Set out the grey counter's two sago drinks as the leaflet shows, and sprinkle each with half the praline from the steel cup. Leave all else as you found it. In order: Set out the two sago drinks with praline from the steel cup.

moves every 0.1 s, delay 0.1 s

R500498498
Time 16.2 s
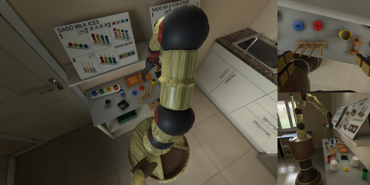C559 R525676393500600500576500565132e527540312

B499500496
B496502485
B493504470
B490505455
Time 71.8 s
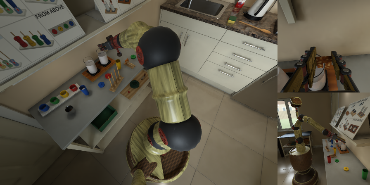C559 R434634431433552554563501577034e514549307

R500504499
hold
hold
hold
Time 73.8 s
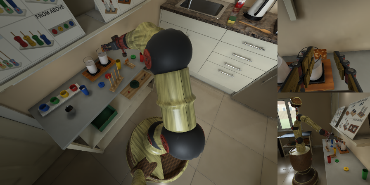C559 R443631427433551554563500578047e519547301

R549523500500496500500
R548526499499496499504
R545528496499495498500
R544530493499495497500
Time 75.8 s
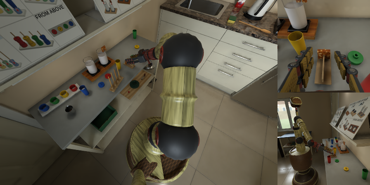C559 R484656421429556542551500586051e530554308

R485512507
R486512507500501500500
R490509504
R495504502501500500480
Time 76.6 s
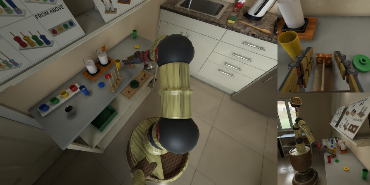C559 R477663425429556543551500586051e527558315

hold
hold
hold
hold
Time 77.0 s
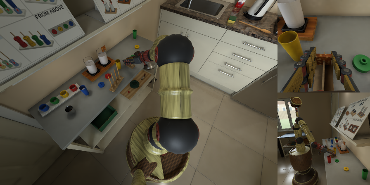C559 R477664425429556543551500586035e527558315

R500493499
R500488499
R500484498
R499480498500500501500
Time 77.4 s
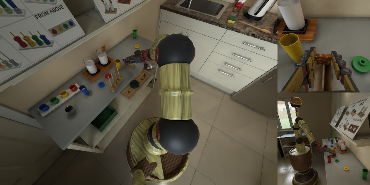C559 R477662425429556543551500586034e527557314

R495471497501500503500
R489464494503500504500
R478462489504500506500
R469462484504500507500
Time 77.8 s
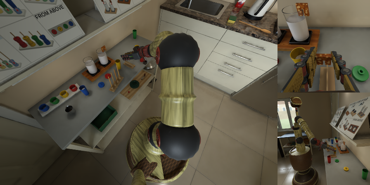C559 R473649423427552544552500586034e527553308

R463466481503500506500
R461471479503500504500
R459476478502500503500
R458479477
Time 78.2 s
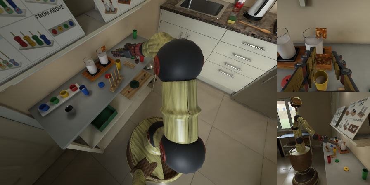C559 R457636416424544547553500585034e525550297

R457482477500500500500
R456485477499500499500
R455489477498500498500
R455491477498500497500
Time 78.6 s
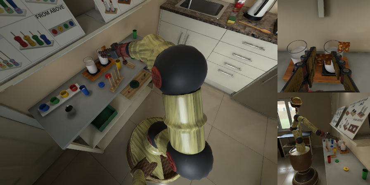C559 R438629407424545547553500585034e523548288

R455494478498500497500
R455497478497500496500
R457500480497500496500
R460502482497500496500
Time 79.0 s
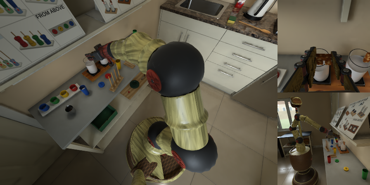C559 R418628397428551546554500584034e520545287

R471504487498500497500
R482503492499499498500
R492501496499499500500
hold
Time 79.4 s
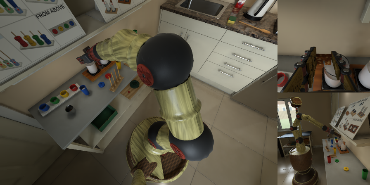C559 R407630393430556545554499584034e515543289

hold
hold
hold
hold
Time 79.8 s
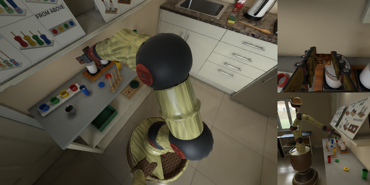C559 R407630392430556545554500584034e514543290

R502499501
R503499501
hold
hold
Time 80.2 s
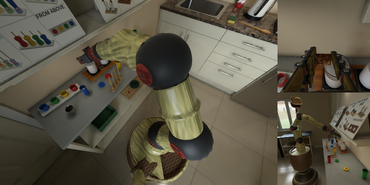C559 R407630393430556545554500584034e514543290

hold
R502502500500501500500e496499504
R502506501
R502508501
R502508500
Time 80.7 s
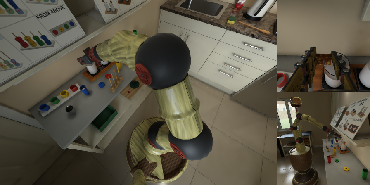C559 R407633393430556545554500584034e514544291

R502507499
R501505499
R501504500
R501504500
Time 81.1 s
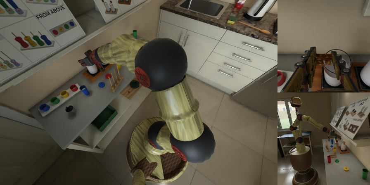C559 R407636393430556545554500584034e514546291

hold
hold
hold
hold
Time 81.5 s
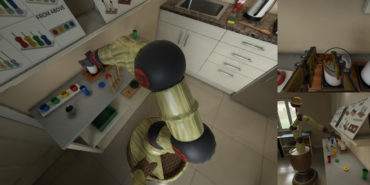C559 R407638393430556545554500584034e513547291

R501498500500500500513
hold
hold
R502499499
